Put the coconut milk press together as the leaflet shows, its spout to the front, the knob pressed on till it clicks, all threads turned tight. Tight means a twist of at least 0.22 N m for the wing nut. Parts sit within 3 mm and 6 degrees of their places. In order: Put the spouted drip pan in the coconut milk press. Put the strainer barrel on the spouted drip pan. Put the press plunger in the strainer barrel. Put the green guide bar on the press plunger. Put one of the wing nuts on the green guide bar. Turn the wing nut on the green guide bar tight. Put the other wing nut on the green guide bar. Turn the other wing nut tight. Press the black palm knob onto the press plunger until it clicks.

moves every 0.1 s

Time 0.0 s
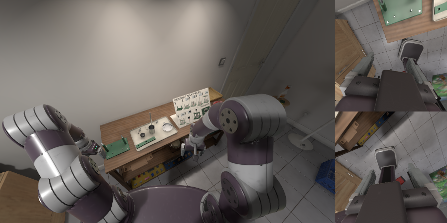C544 R536659326500600499600500500094e542542291 L392669327500600500600500500094e420555297 E500544

R501499499 L501499499
B503499500
B512495499
B525491497
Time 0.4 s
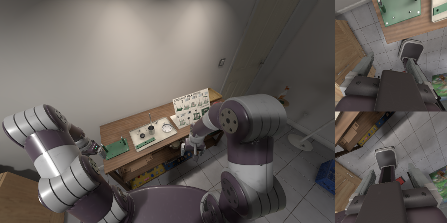C543 R536658327501600500600499500094e543542292 L393668328500600501600500500094e421555298 E500544

B537487496
B546483495
B553480494
B557478493
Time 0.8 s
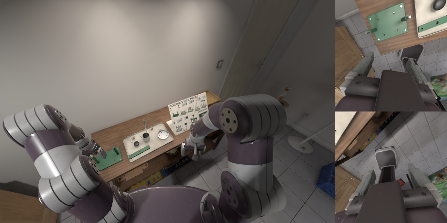C544 R536659326500600499600500500094e543542291 L392669327500600500600500500094e421555297 E500544

B559478493
B558479493
B554480494
B548482495
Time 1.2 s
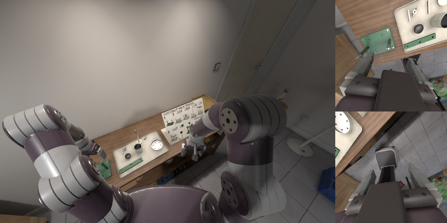C544 R536659325500600499600500500094e541542287 L392669326500600500600500500094e419555293 E500544

B539486496
B528490497
B516494498
hold
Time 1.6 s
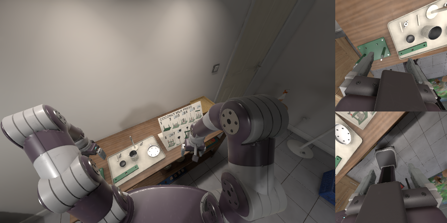C544 R535659324500600499600500500094e542541288 L392669325500600500600500500094e420555294 E500544

hold
hold
hold
hold
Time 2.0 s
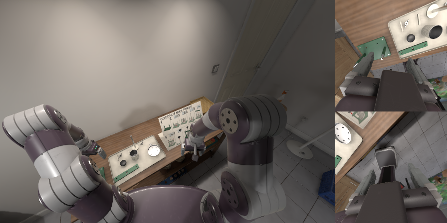C544 R536659326500600499600500500094e543542291 L392669327500600500600500500094e420555297 E500544

hold
hold
hold
E501500
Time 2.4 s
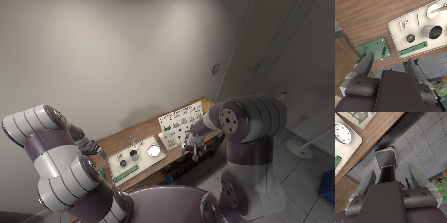C544 R536659326500600499600500500094e542542291 L392669326500600500600500500094e420555297 E500544

E515503
E543507
E578513
E608518
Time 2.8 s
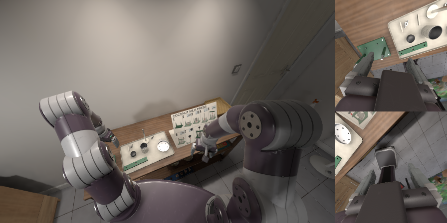C546 R554658317500600499598500480094e554541281 L414668347500600500598500480094e435555312 E511546

E625521
E625521
E609519
E579514
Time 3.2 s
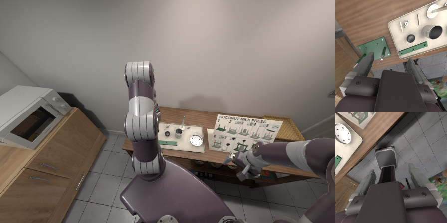C551 R589657281500600499575500434094e571540250 L482667376500600500575500434094e483553335 E541551

hold
hold
hold
hold
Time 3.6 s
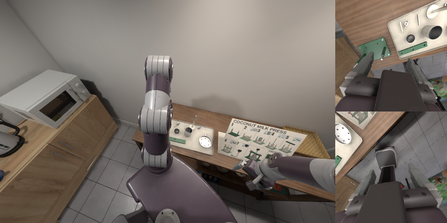C552 R593656271499600499568500426094e572539243 L497666377500600500568500427094e494553337 E547552

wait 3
L503500498
L508501497500498500494
L518504494500496500500
L530507492500495500492
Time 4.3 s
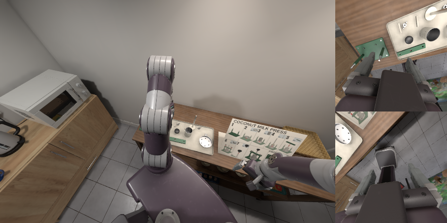C552 R594656271500600499568500426094e573539243 L501667377500600500570500429088e497553337 E547552

L543510489500493500500
L552512487501490500491
L558514485500489499500
L562516485500489499490
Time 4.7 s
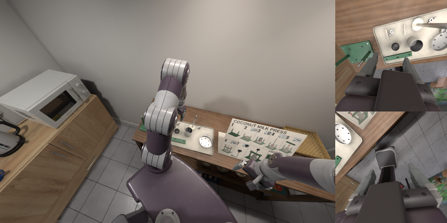C552 R593656271500600499568500426094e572539243 L522673372499600500579501439071e509557337 E547552

L563516485500489499500
L563516484500488499491
L563516484500488499500
L563516484500489498491
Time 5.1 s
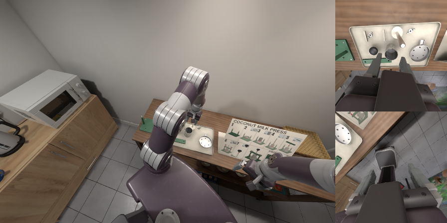C552 R593656271500600499568500426094e572539243 L549680366498600500589501454052e527565335 E547552

L563516485500489498500
L561518485501489499494
L553523487501490499500
L543527489500492498500
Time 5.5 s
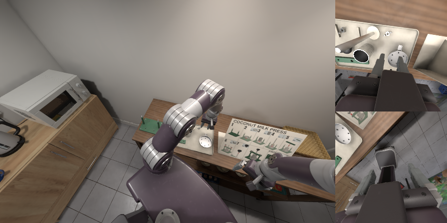C552 R593656271500600499568500426094e572539243 L572687360498600500594502467037e543577332 E547552

L527528493500495498500
L513525497500497498500
L504517499
L500508499
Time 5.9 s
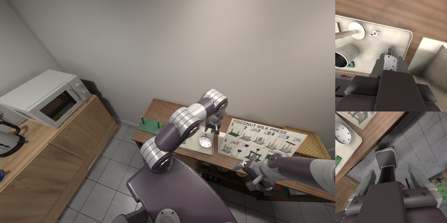C552 R593656271499600499568500426094e572539242 L582700358499600500596501474037e548587332 E547552

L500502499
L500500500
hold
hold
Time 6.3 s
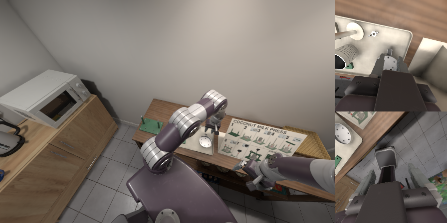C552 R593656271499600499568500426094e572539243 L582700358500600500596500473037e549588332 E547552

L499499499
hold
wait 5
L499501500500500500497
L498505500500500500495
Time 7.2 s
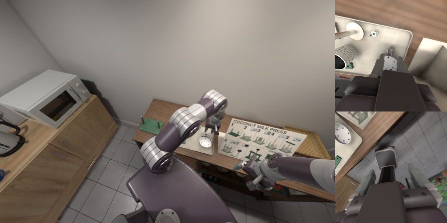C552 R593656271499600499568500426094e572539243 L582701358500600500596500473036e549588332 E547552

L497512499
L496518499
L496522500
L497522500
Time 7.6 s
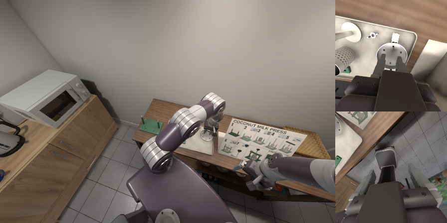C552 R593656271499600499568500426094e572539243 L581708358500600500596500473032e550594334 E547552

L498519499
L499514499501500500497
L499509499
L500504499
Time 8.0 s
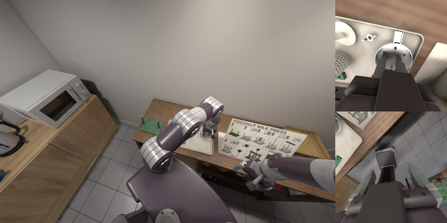C552 R593656271499600499568500426094e572539243 L581715358500600500596500474029e550600334 E547552

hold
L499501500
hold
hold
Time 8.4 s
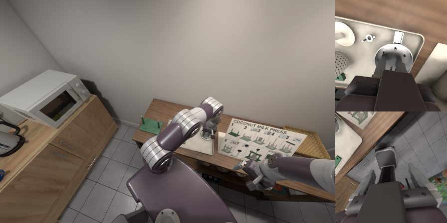C552 R593656271499600499568500426094e572539243 L581716358500600500596500474029e550601334 E547552

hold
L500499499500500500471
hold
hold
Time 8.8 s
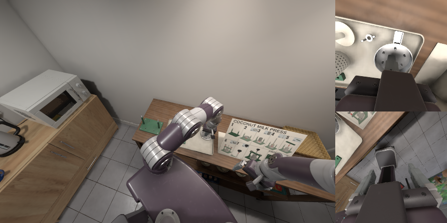C552 R593656271499600499568500426094e572539243 L581716358500600500596501474000e551601334 E547552

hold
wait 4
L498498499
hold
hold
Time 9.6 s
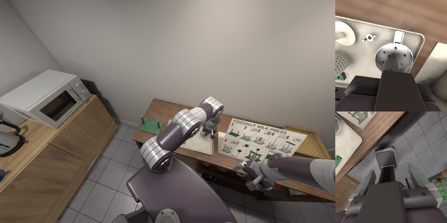C552 R593656271499600499568500426094e572539243 L581715358500600500596500474000e550600334 E547552

hold
L500496499500500500510
L500493499500499500511
L500486500
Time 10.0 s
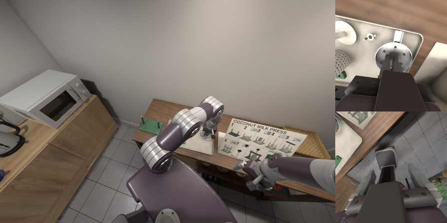C552 R593656271499600499568500426094e572539243 L581714358499600500597501474011e550599334 E547552

L500478502500499500512
L501474508
L504475515500499500508
L507482522500499500500
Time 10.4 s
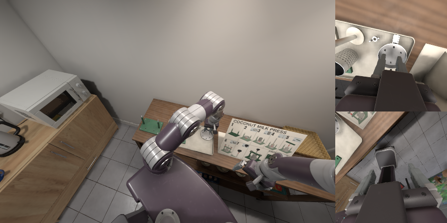C552 R593656271499600499568500426094e572539243 L582703363500600500597500476031e549592335 E547552

L508489527500498500504
L507494525
L505496520
L503497512
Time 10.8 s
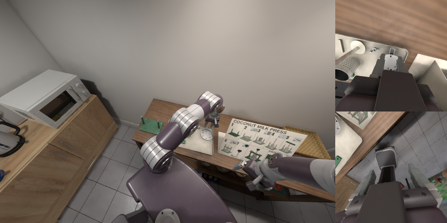C552 R593656271499600499568500426094e572539242 L585701372500600500597500477035e547596338 E547552

L501498505
hold
L500499500
hold
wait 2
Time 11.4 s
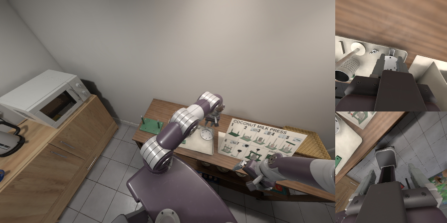C552 R593656271499600499568500426094e572539243 L585701374500600500597500477035e548597339 E547552

hold
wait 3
L499501499
L500504499500500500497
L500510500
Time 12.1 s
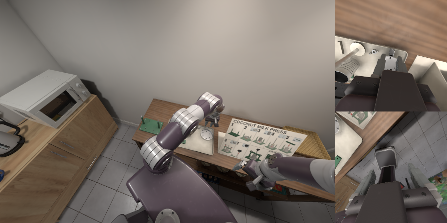C552 R593656271499600499568500426094e572539243 L586702374500600500597500477032e548598339 E547552

L500515500
L500519499
L500519500
L500516500
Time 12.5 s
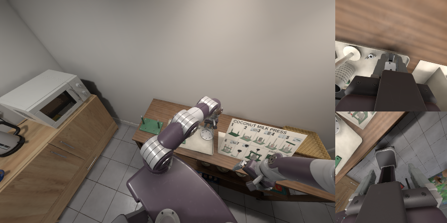C552 R593656271499600499568500426094e572539242 L586711374499600500597501477032e548605340 E547552

L499512499500500499497
L500507499500500499497
L499503499
hold
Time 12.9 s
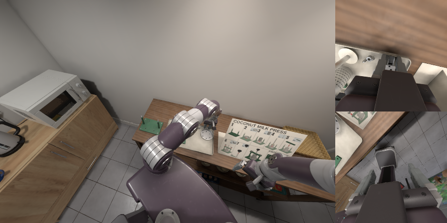C552 R593656271499600499568500426094e572539242 L586714374500600500597500477029e548609340 E547552

hold
hold
L500499499500500500471
hold
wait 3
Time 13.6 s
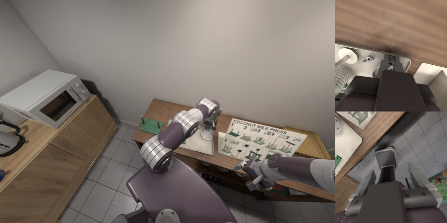C552 R593656271499600499568500426094e572539243 L586714374500600500597500477017e549609340 E547552

hold
L499496500
L499491499
L499481499500499500500
L497470497
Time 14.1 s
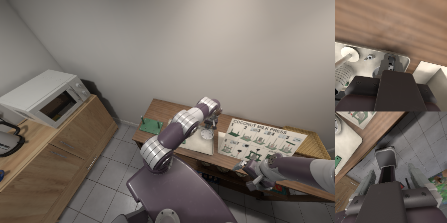C552 R593656271499600499568500426094e572539242 L586710374500600500597500477017e548605340 E547552

L489460493500496500500
L480456488500491501500
L468461482499484501500
L457471476499479501500
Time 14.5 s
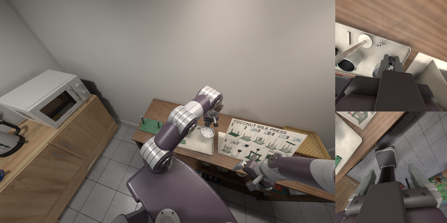C552 R593656271499600499568500426094e572539242 L580695370501600501599499487017e543585337 E547552

L451481475499476501500
L450487476499474501500
L452492479499473501500
L455495481499473501500
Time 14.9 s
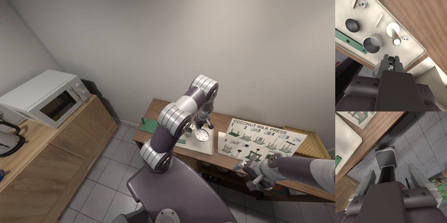C552 R593656271499600499568500426094e572539243 L558688360501600501596499528017e534570334 E547552

L457497484499473501500
L458498486499473501500
L459500488499473501500
L461501490500473500500
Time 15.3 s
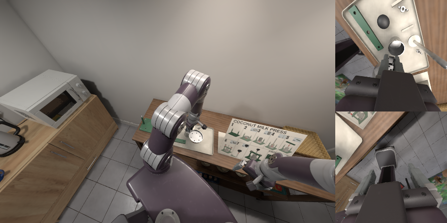C552 R593656271499600499568500426094e572539243 L540687354500600500577500564017e525565334 E547552

L462501491500473500500
L462501490499474501500
L462502490499474501500
L463502491500473500500
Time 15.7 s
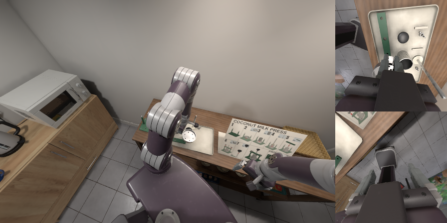C552 R593656271499600499568500426094e572539243 L524688350500600500546500589017e516563336 E547552

L463501491500473500500
Re500500501 L462501491500473501500e474500500
Re500500502 L462502491500473501500e472502496
Re500500502 L462502491500473501500e470503494
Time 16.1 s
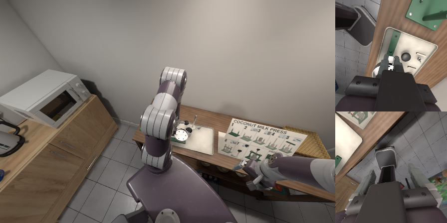C552 R593656271499600499568500426094e572539243 L508689347500600500507500600017e505563336 E547552

Re500500502 L463501490500474500500e470503491
Re500500502 L463501490500474500500e470503488
Re500500502 L462502491500473500500e470504487
Re500500502 L462502491500473500500e471504488
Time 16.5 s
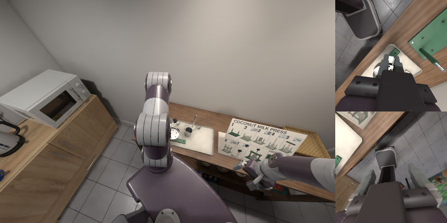C552 R593656271499600499568500426094e573539243 L494690344500600500473500596017e491565331 E547552

L462502491500473501500e472502492
L463503491500474501500e473502496
Re499501499 L464507491500474501500e474508493
Re500500501 L465511493500475500500e475513491
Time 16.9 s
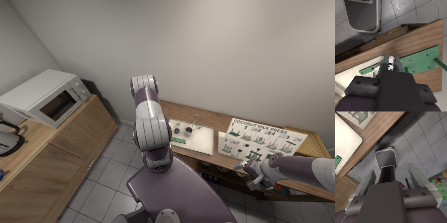C552 R594656271499600499568500426094e573538243 L478691340500600500437500578017e479566328 E547552

Re501499502 L466518496500477500500e476521494
Re501499502 L468523501500478501500e477525500
Re501499502 L469518509500478501500e479521505
L471509517500479501500
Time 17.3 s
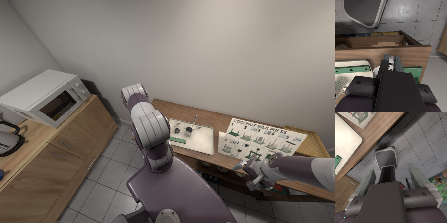C552 R594656271499600499568500426094e573538244 L464700340501600499414501551017e469576328 E547552

L479503526501483501500
L490500531501488501500
L500499534501494500500
L506499533501498500500
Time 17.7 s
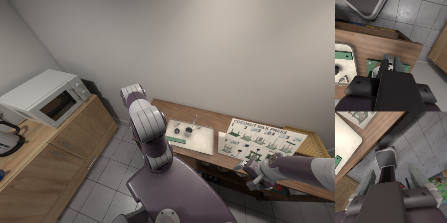C552 R594656271500600499568500426094e574538244 L457702351500600499405500531017e468579333 E547552

L508498529
L508498523
L505499515
L503499507
